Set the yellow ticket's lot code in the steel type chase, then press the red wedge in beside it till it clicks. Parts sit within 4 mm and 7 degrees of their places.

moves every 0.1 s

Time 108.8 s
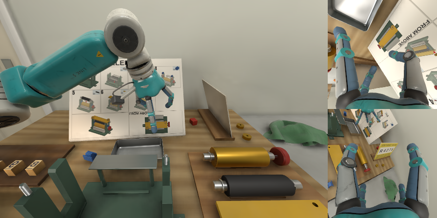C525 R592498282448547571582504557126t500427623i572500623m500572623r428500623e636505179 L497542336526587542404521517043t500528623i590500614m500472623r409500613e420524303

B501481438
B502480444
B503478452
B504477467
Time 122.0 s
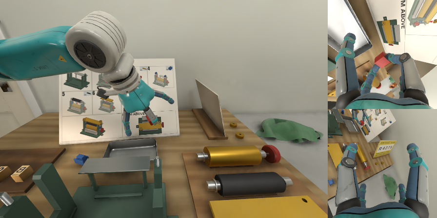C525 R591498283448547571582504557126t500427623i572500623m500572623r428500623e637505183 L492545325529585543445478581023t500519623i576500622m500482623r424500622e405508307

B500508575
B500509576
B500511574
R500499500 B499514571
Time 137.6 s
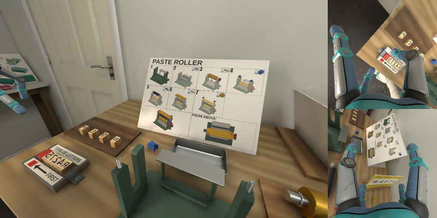C525 R592498283448547571582504557126t500427623i572500623m500572623r428500623e637505182 L405531316504596529543472586055t500534623i593500612m500466623r407500612e365440254

hold
hold
hold
hold
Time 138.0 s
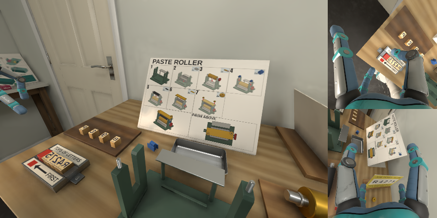C525 R592498283448547571582504557126t500427623i572500623m500572623r428500623e637505182 L405531316504596529543472586055t500534623i593500612m500466623r407500612e365440254

done
